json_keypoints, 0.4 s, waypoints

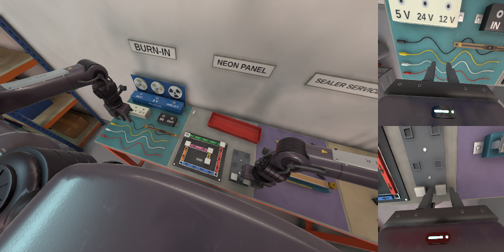R 310 -187 866, 0 0 -100, 2 -100 0, 42. L 375 478 923, 0 0 -100, 3 -100 0, 26. Base. Camera 120 26 1476, 51 19 -84, 35 -94 0
{"right": {"points": [309.5, -186.7, 985.6, 309.3, -156.1, 865.5, 310.7, -217.9, 865.7]}, "left": {"points": [374.5, 478.5, 1043.3, 375.3, 455.4, 923.3, 373.9, 501.4, 923.3]}, "base": [0.0, 0.0, 0.000]}

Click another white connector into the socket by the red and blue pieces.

{"right": {"points": [310.4, -185.5, 975.7, 310.2, -167.6, 855.6, 311.0, -204.4, 855.8]}, "left": {"points": [374.9, 478.6, 1042.9, 375.7, 455.6, 922.9, 374.3, 501.6, 922.9]}, "base": [0.0, -0.2, 0.000]}
